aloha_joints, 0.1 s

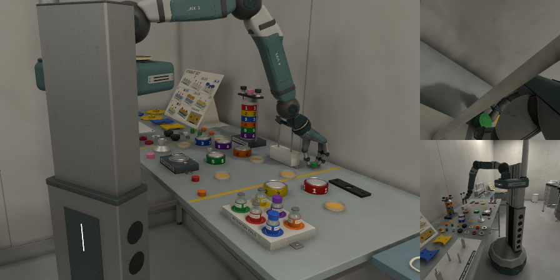R joints 46 73 86 -18 0, 503 -431 23, 2 -2 -100, 70 -72 3, 18, tips 15 31 124, 24 64 125, 6 64 125. Torso joints 848. Base. Camera -742 -731 444, 83 48 -27, 51 -86 1
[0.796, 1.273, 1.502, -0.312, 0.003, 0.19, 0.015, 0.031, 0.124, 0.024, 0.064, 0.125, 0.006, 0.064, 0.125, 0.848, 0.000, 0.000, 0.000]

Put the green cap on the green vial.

[0.807, 1.146, 1.616, -0.298, 0.002, 0.03, 0.016, 0.040, 0.122, 0.023, 0.058, 0.123, 0.006, 0.059, 0.123, 0.849, 0.000, 0.000, 0.000]
